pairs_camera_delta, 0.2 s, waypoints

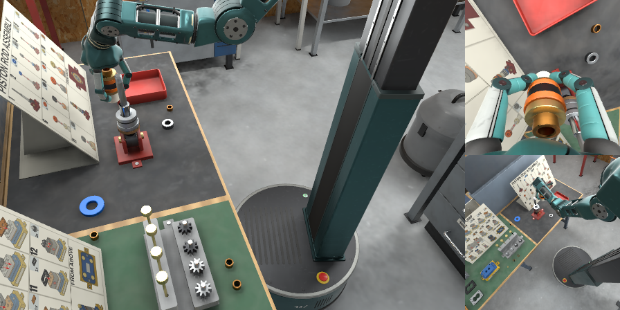R -322 -170 1024, -3 68 73, 80 46 -40, 28, tips 0 -19 152, 20 11 152, -22 12 151. Camera 1609, 4 -68 -73

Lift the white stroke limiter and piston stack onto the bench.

position x=-11 y=+19 z=+42 rotation rx=-0.2 ry=+1.5 rz=+2.3 grip=-14 thumb thumb_x=+0 thumb_y=+32 thumb_z=-21 index index_x=-40 index_y=-23 index_z=-33 middle middle_x=+38 middle_y=-22 middle_z=-30
